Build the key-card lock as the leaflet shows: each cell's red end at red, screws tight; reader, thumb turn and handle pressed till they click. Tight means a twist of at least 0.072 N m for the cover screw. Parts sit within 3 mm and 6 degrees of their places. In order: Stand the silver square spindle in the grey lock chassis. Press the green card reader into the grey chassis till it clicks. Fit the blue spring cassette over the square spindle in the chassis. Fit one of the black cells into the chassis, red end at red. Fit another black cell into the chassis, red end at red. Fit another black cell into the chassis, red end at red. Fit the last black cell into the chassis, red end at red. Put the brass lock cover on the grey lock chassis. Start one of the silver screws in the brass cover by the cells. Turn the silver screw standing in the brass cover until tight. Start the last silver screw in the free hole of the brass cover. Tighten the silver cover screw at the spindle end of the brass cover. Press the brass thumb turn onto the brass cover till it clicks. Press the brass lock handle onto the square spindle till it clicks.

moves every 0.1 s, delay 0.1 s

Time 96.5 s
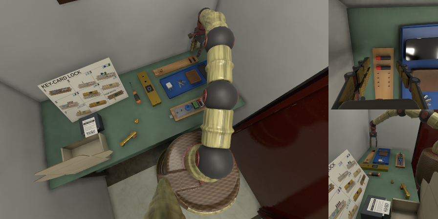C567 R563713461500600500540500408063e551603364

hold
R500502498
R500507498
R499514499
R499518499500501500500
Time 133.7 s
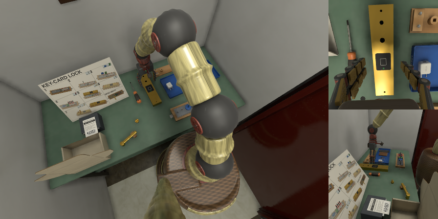C567 R472710393500600500590500543086e505565329

R499499499501500500500
hold
hold
R499504500
R499509500
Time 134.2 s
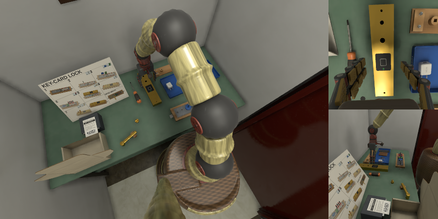C567 R472710393500600500590500544086e505565329

R499517500
R498523500
R498528499
R498528500
R499523500
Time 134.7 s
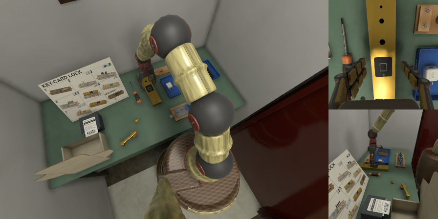C567 R472720394500600500590500544086e502571333

R500517499
R500509499
R499505499
hold
R499500499500501500500
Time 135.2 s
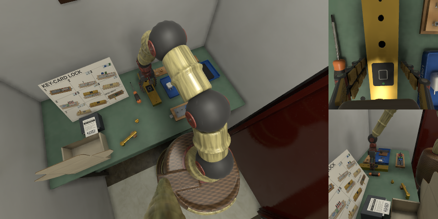C567 R472729394500600500590500544086e501577336

hold
hold
R499499499500500500460
R499499499500500500460
R499499499500500500460
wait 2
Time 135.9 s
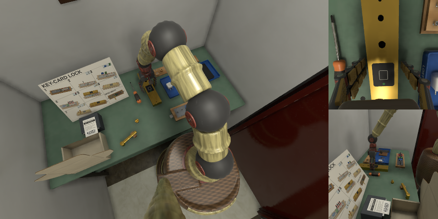C567 R472729394500600500590500543086e501577336

R500500499500500499460
R500500499500500499460
R499500499501500500460
R499500499501500500490
R499500499500500500490
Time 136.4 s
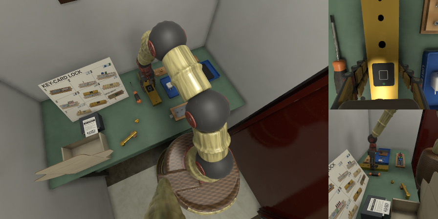C567 R472729394500600500590500543067e501577336

R499499499500500500490
R499496499
R499491499
R499477499
R499464499
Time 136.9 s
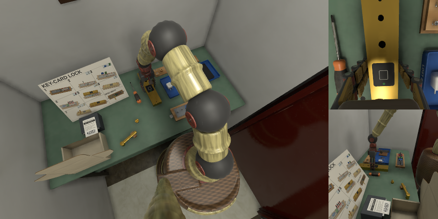C567 R472728393500600500590500543067e501576335

R499454499
R499454498
R499462499
R499474499
R499487500
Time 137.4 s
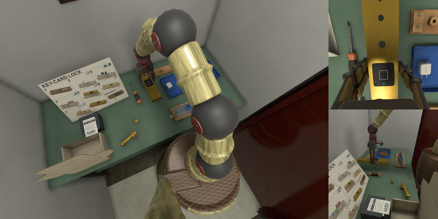C567 R472708394500600500590500543067e505564328

hold
R499498499
hold
hold
hold
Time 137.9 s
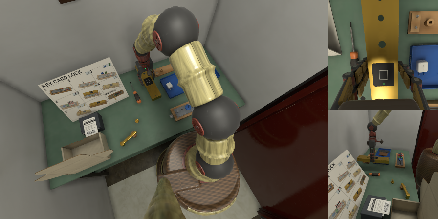C567 R472705393500600500590500543067e506562327

hold
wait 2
R500492498500498500500
R500486498501495500500
R503477498504492501500
R508473496506490503500
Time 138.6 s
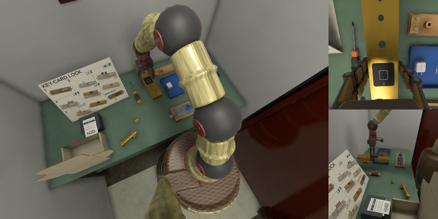C567 R472702393500600501588500547067e506561325

R516472495509488504500
R522477493511487503500
R526483493512486502500
R529488492511485500500
R532492492509484498500e522483481
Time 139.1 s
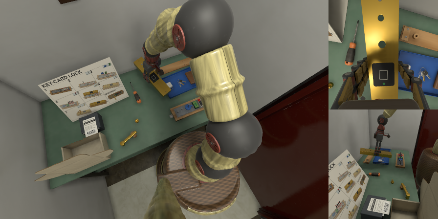C567 R483691391491598519575494566067e516548313

R533494491507483496500
R533495491505483495500
R534498490503483493500
R534498490502483493500
R533498490501482493500
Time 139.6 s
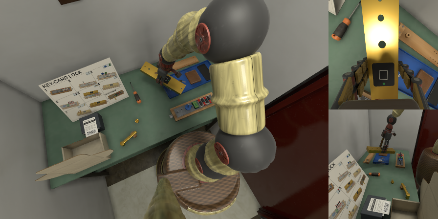C567 R500690386491596526549481585067e526543305

R533498490501482492500
R534498490501482492500
R534498490501483492500
R534497491501483493500
R533495490499483493500
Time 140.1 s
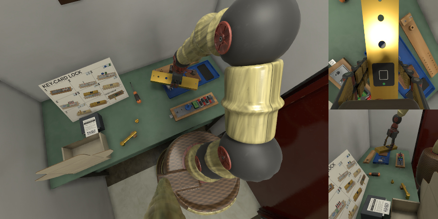C567 R519689381495597526515475596067e533540300

R533493490497483493500
R532493490493484493500
R531494491491485493500
R529497493490486495500
R526503492489487496500
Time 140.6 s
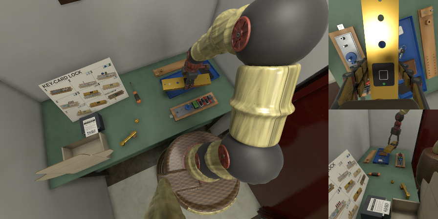C567 R536687376499599515483485597067e538538298

R521509494490489498500
R515514496493490498500
R509517497495492499500
R503516497497494499500
R500512498499496499500
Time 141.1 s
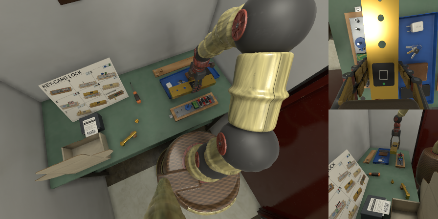C567 R545694373500600500465500594067e542542307

R499506499500497500500
R499502499
hold
hold
hold
R501499495
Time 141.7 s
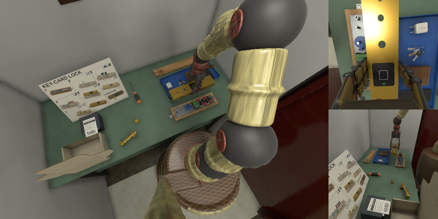C567 R545697373500600500461500592067e542544310

R504500490
R507502482
R510504476
R513506469
R515508466
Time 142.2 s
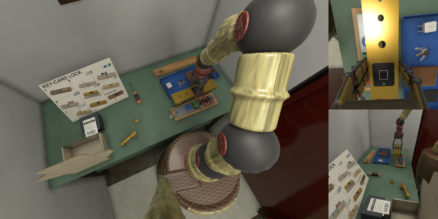C567 R549699366500600500461500592067e544543307

R512512471499500500500
R508516480
R503518491
R501517498
R499512500
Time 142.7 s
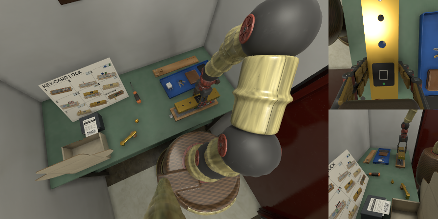C567 R554708355499600499461500592067e547545307

R499507500
hold
hold
hold
hold
